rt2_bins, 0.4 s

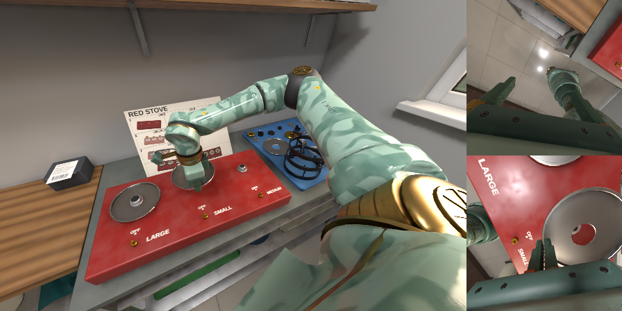R 448 -176 133, 0 0 -100, 95 -32 0, 4. L 358 354 294, 0 0 -100, 0 -100 0, 110. Base. Head -41 40. Camera 128 -55 534, 58 -50 -64, -65 -76 0

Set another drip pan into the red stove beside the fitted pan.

0 118 148 129 128 128 130 254 128 128 128 128 128 128 0 128 128 128 128 128
